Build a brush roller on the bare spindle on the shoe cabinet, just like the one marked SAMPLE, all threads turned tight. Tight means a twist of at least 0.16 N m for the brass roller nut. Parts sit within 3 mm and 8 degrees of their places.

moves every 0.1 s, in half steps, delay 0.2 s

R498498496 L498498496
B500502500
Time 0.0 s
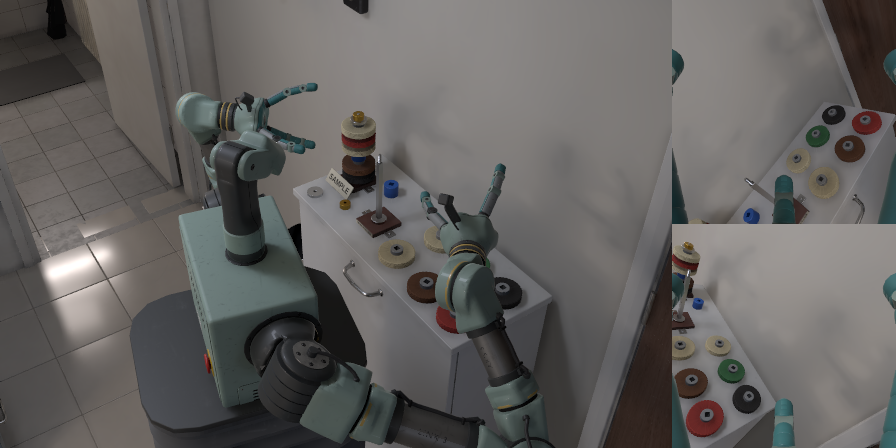C539 R552715526518507598598501482142t500418647i571541647m429541647e561759422 L476721598598507484484499401142t500582647i571459647m429459647e430784617

B500509501
B500518502
B500528502
B500537503
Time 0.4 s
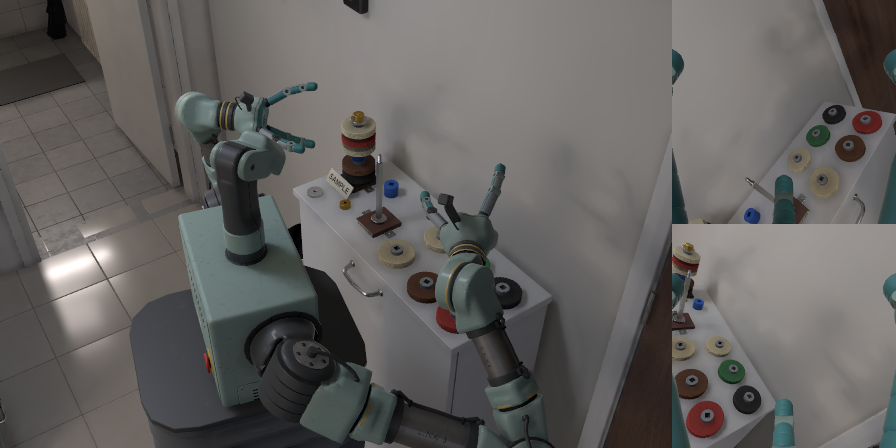C539 R551715527518507598598502482142t500418647i571541647m429541647e561759423 L476720599598507484484500401142t500582647i571459647m429459647e430784618

B500545504
B500551505
L496498502 B500557505
B500561505
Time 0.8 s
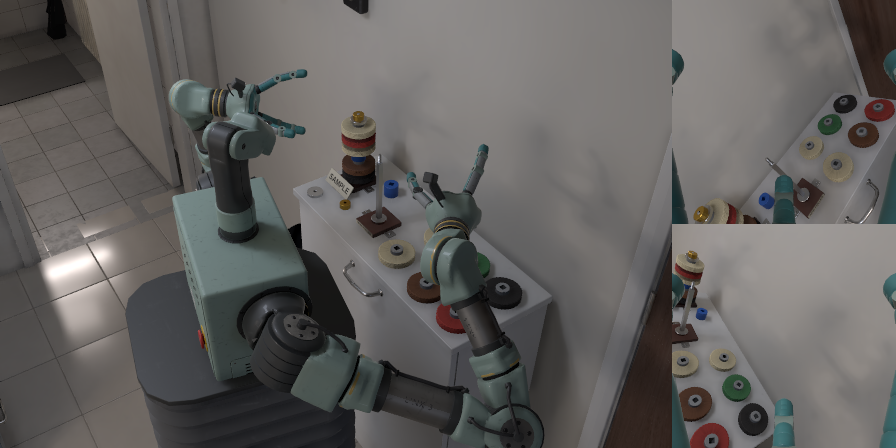C539 R546715544517507598599501483142t500418647i571541647m429541647e557759438 L469721615599507485485499401142t500582647i571459647m429459647e424784631

B500563505
B499565506
B499565506
B500563506
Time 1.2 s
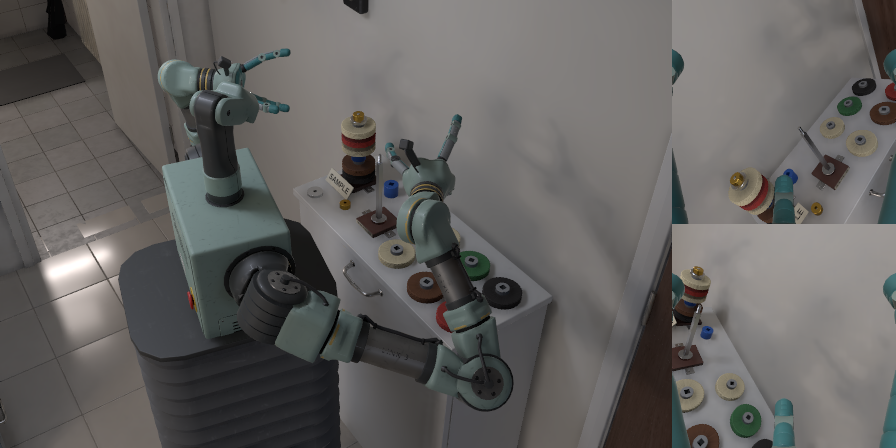C539 R538715566515507599599501484142t500418647i571541647m429541647e550759462 L461721636599507486486499401142t500582647i571459647m429459647e414784654

B500560505
B500556505
B500550504
B500543504
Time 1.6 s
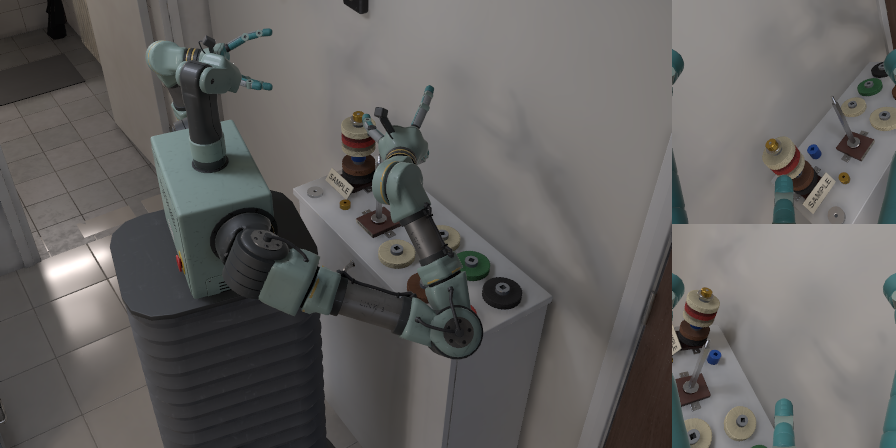C539 R527715593514507599599501486142t500418647i571541647m429541647e542759489 L449721662599507488488499401142t500582647i571459647m429459647e403784678

B500535503
B500527502
B500517501
B500508501
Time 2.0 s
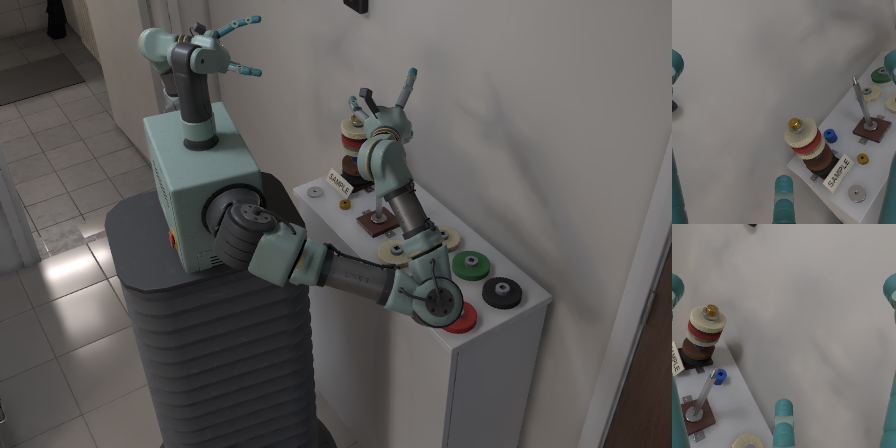C539 R521715611513507599599501487142t500418647i571541647m429541647e536760506 L441721679599507489489499401142t500582647i571459647m429459647e395784695

hold
hold
hold
hold
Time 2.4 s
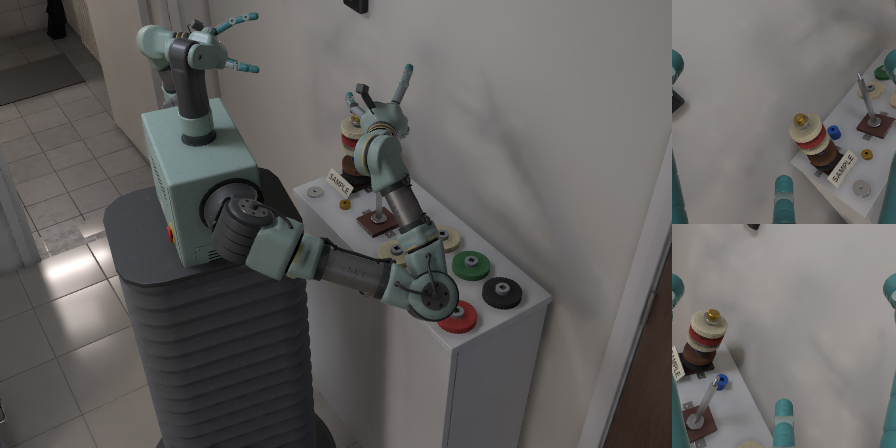C539 R519715615512507599599501487142t500418647i571541647m429541647e534760511 L440721683599507489489499401142t500582647i571459647m429459647e393784700

hold
R516518488490504499500t500507500i494496500m506496500
R540540471479508500500t500512500i490494500m510494500
R566564454467512500500t500511500i490494500m510494500
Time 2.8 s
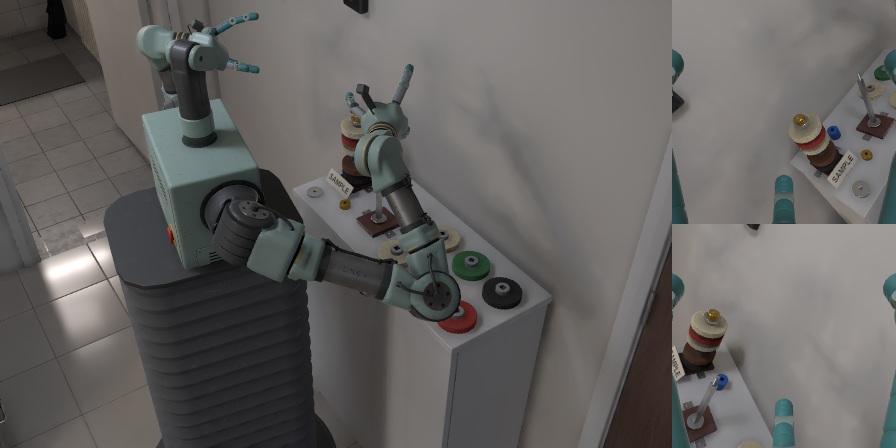C539 R519715615512507599599501488142t500418647i571541647m429541647e534759512 L440721683599507489489499401142t500582647i571459647m429459647e393784699

R578576447459514501500t500504501i498499501m502499501
R585584445455516499500t500510502i486492503m514492503
R585586448453516501500t500499499i498499499m502499499
R585588448453518501500t500500498i500500498m500500498
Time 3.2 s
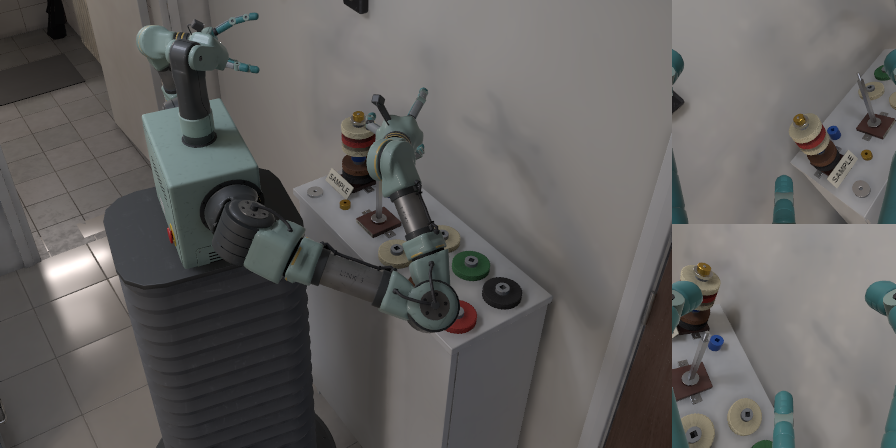C539 R528725610518522596598499482125t500430647i561535647m439535647e533756502 L440721683599507489489499401142t500582647i571459647m429459647e393784699

R585588448452518500500t500499499i501501499m499501499
R585586448452518500500t500515501i483491501m517491501
R585586448452518500500t500501500i501501500m499501500
R584584449453518501500
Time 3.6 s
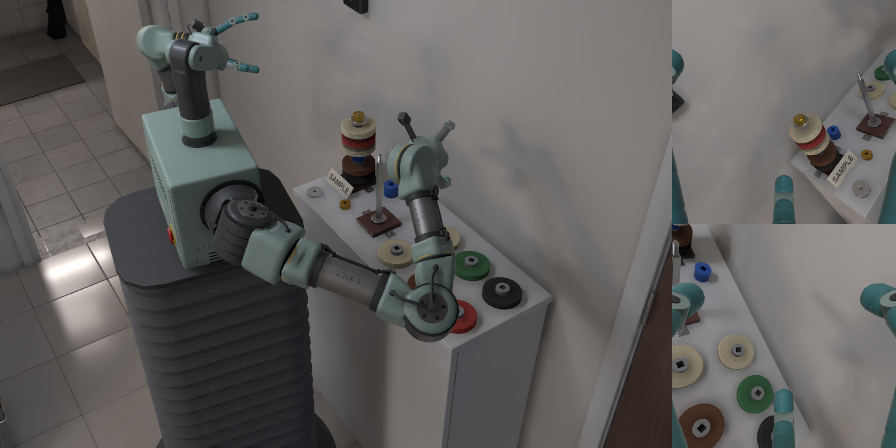C539 R545742600528549583596492473117t500432647i557533647m443533647e531751492 L440721683599507489489499401142t500582647i571459647m429459647e393784699

R581584449453516501500t500492499
R577584454452516500500
R571584457452516500500i502501499m498501499
R560584463453518498500
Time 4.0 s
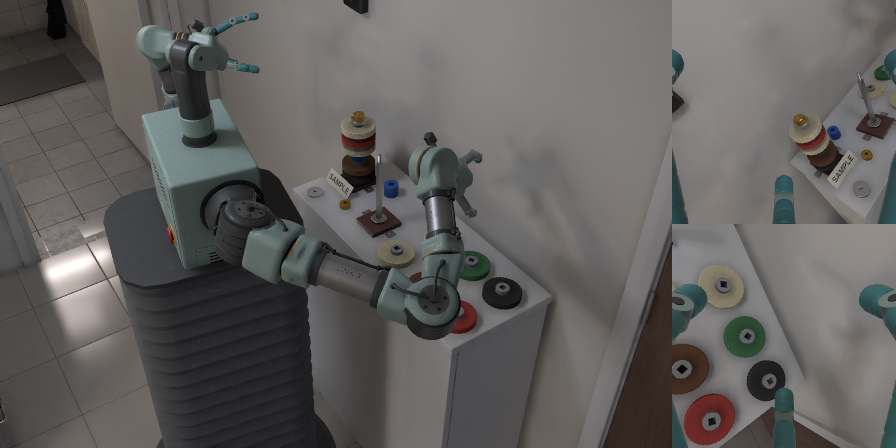C539 R559757592534569563593484467118t500433647i558534647m442534647e532745490 L440721683599507489489499401142t500582647i571459647m429459647e393784699

R552584469453518498500
R541586475453518498500e520492553
R536586481452518500500
R528588484452518500500
